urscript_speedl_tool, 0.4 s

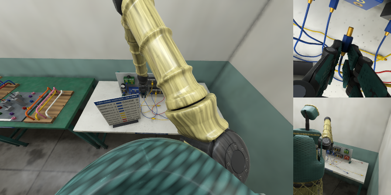R -29 705 634, 0 100 7, 100 0 6, 14. Base. Head -34 49. Camera 873, 0 76 65, 100 0 0

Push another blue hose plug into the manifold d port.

speedl(in_tool([-0.011, 0.004, 0.115, -0.02, 0.00, 0.18]), a=5)
rq_move(255)
set_base([0.000, 0.000, 0.000])
set_head([0.00, 0.00])
